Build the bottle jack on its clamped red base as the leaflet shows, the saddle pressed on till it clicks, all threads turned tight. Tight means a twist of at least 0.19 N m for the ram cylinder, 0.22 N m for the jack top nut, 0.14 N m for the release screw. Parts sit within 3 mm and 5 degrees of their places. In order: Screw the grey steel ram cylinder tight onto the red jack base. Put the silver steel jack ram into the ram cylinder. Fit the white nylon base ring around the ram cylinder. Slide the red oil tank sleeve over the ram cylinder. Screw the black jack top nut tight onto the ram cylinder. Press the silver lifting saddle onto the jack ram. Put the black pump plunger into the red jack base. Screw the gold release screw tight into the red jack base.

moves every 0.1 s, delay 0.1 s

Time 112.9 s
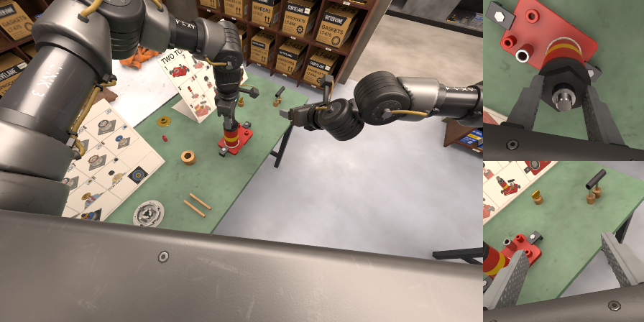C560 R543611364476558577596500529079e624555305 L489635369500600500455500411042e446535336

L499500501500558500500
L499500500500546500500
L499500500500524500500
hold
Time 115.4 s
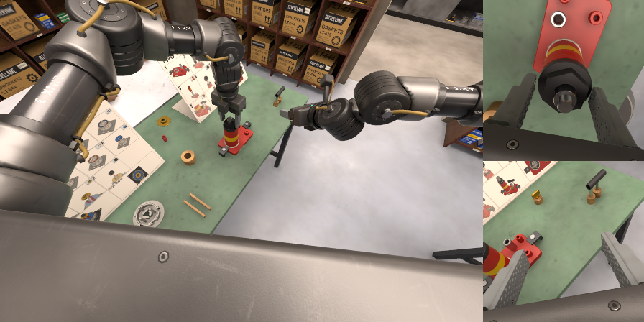C560 R543611364476559577596500530079e624555305 L489635369500600500595500470058e442544337

L500500499500437500500e500499500
L500500500500437500500e500500500
L500500500500437500500e500500500
L500500500500437500500e500500500
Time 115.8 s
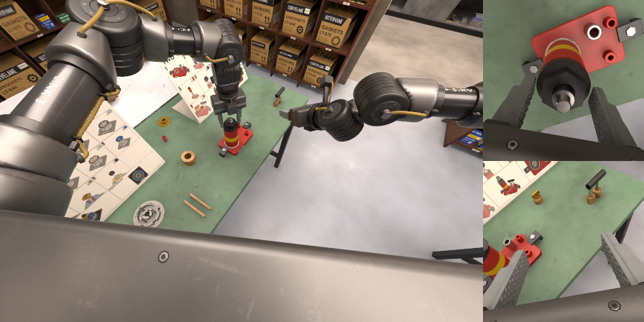C560 R543612364476559577596500529079e624555305 L489635369500600500583500556058e441544337

L500499500500437500500e500500500
L500500500500437500500e501498500
L500500500500437500500
L500500500500437500500e500502500
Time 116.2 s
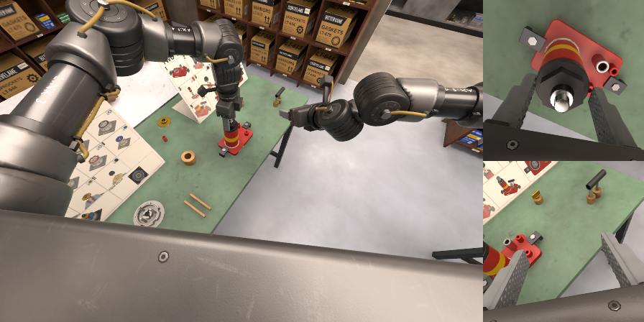C560 R543612364476558577596500529079e624556305 L489636369500600501509499600058e441545337

L500500499500436500500e503497499
L500499500500439500500e501498500
L500499500500446500500e500497500
L499500500500456500460
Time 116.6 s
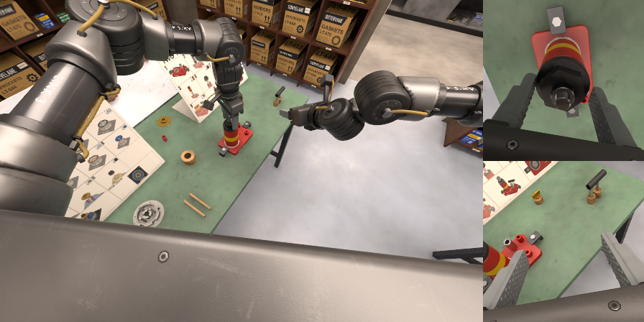C560 R543612364476558577596500529079e624555305 L489635369500600501430500572058e442544337

L500501499500474500460
L500500500500489500460
L500500500500498500460
L499500500500500500490
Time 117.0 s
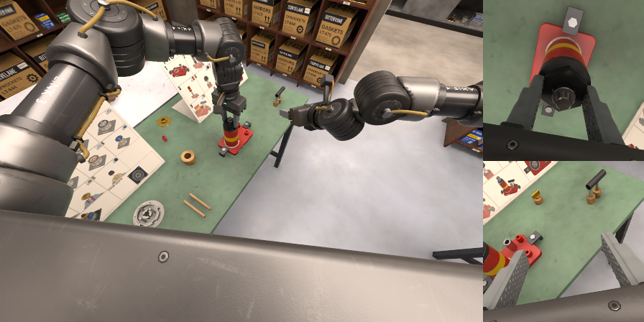C560 R543611364476558577596500529079e624555305 L489635369500600500415500553042e442544337

L499500500500501500490
L499500500500501500490
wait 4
L499500500500524500500
L499500500500549500500e503487499
